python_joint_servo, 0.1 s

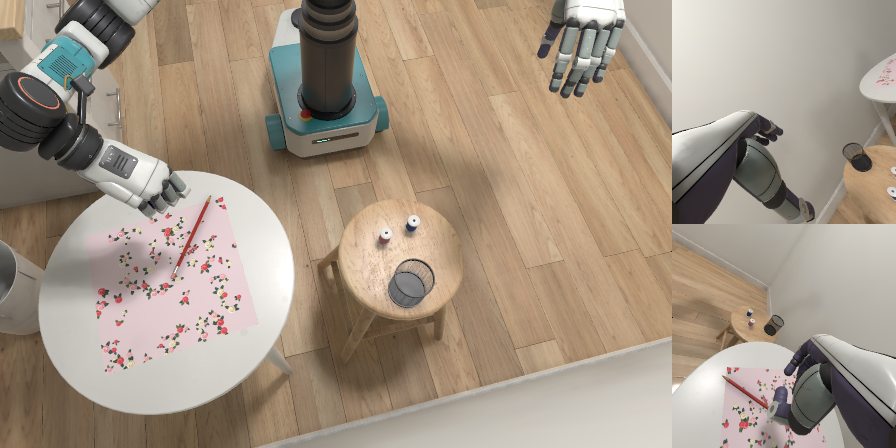R joints 55 57 -7 84 90 -98 -50, 570 -409 757, 0 2 -100, 49 87 1, 5, tips 18 31 104, 18 65 105, 7 37 86, -9 31 78, -19 32 70. L joints 65 50 -14 129 62 -88 26, 562 201 899, 31 -13 -94, -87 36 -34, 93, tips 15 10 122, 21 -103 119, 4 -105 123, -13 -106 119, -28 -102 98. Torso joints 145. Camera 938 -234 1387, -38 12 -92, 23 97 3
right.servo_j([0.964, 0.989, -0.127, 1.472, 1.565, -1.711, -0.875])
right.gripper.move(0.005)
right.move_thumb(0.018, 0.031, 0.104)
right.move_index(0.018, 0.065, 0.105)
right.move_middle(0.007, 0.037, 0.086)
right.move_ring(-0.009, 0.031, 0.078)
right.move_little(-0.019, 0.032, 0.070)
left.servo_j([1.138, 0.876, -0.248, 2.249, 1.074, -1.544, 0.459])
left.gripper.move(0.093)
left.move_thumb(0.015, 0.010, 0.122)
left.move_index(0.021, -0.103, 0.119)
left.move_middle(0.004, -0.105, 0.123)
left.move_ring(-0.013, -0.106, 0.119)
left.move_little(-0.028, -0.102, 0.098)
torso.move(0.145)

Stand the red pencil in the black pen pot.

right.servo_j([0.974, 1.013, -0.105, 1.508, 1.589, -1.716, -0.854])
right.move_middle(0.006, 0.036, 0.086)
right.move_little(-0.018, 0.032, 0.071)
left.servo_j([1.183, 0.892, -0.239, 2.271, 1.100, -1.559, 0.481])
torso.move(0.120)
